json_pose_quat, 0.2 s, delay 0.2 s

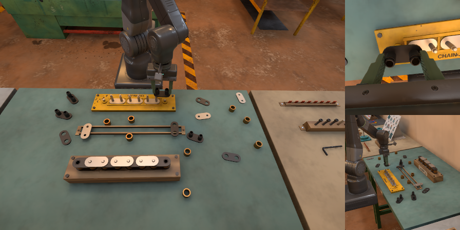R 321 131 107, 1 0 -100, -3 -100 0, 57. Base. Camera 837 140 626, -60 5 -80, 2 100 5
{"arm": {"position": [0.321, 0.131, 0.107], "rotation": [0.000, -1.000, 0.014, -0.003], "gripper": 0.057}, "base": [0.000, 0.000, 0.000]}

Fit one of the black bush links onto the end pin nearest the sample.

{"arm": {"position": [0.305, 0.123, 0.097], "rotation": [-0.001, -1.000, -0.008, 0.001], "gripper": 0.047}}
